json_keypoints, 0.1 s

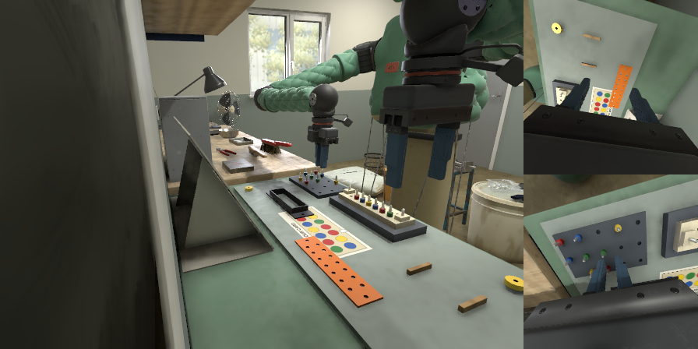R 673 75 954, 1 0 -100, 20 98 0, 18. L 921 513 1073, 0 0 -100, 98 -20 0, 72. Base. Camera 1299 706 1193, -50 -81 -30, -84 54 -3
{"right": {"points": [672.1, 74.8, 1074.5, 669.1, 56.5, 954.4, 676.5, 93.5, 954.5]}, "left": {"points": [920.8, 513.1, 1192.6, 965.7, 503.6, 1072.5, 875.8, 522.1, 1072.6]}, "base": [0.0, 0.0, 0.000]}

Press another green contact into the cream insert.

{"right": {"points": [668.8, 60.4, 1054.5, 665.2, 41.6, 934.6, 672.6, 78.6, 934.5]}, "left": {"points": [921.1, 513.1, 1192.5, 965.8, 503.5, 1072.5, 875.9, 522.0, 1072.6]}, "base": [0.0, -0.1, -0.001]}
